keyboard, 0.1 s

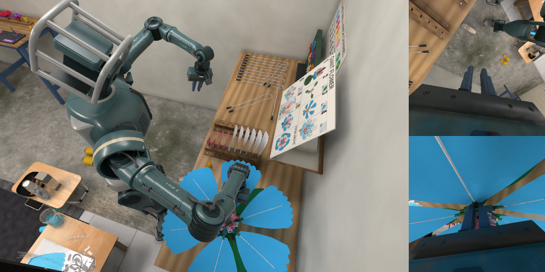R 83 971 321, -13 91 -38, 95 1 -31, 9. L -67 779 867, -24 97 8, -96 -22 -19, 17. Base. Camera 1877, -3 81 59, 100 3 0

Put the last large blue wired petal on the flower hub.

R> a1 f1 s2 x9
